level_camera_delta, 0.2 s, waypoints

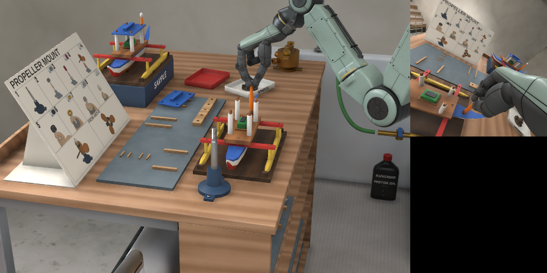R 127 638 1728, -4 100 -6, -91 -1 42, 0, tips 20 48 148, 31 62 149, 8 66 150, -13 52 68. Base. Camera 804, 0 42 91, 100 1 0

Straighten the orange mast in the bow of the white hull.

R500500500t502519493i498492497m500491496r500500500 B500500500
